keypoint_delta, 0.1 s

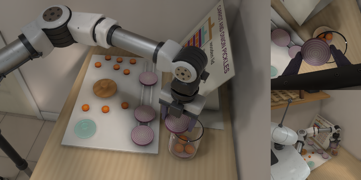R 120 586 399, 1 100 0, 86 -1 -52, 72. Base. Camera 717, 0 75 66, 100 1 0

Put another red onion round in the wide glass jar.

R500501500489500506511500494
